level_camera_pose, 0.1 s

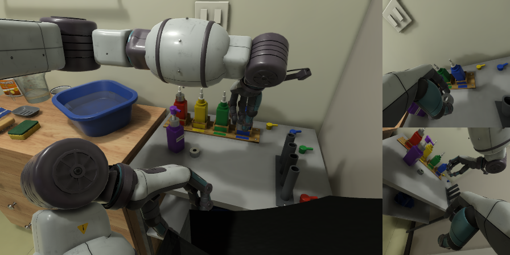R -19 395 248, 35 92 -17, 68 -12 72, 50, tips 22 23 154, 30 93 155, 6 93 154. L 151 362 559, 0 100 0, 20 0 -98, 24, tips 21 -34 154, 30 -79 155, 6 -78 155. Base. Camera 1306, -1 57 82, 100 2 0
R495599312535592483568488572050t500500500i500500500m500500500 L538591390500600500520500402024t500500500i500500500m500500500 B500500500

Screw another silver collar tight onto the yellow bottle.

Ri500499500 L531584401500600500514500401010t501486497i499510497m500504499
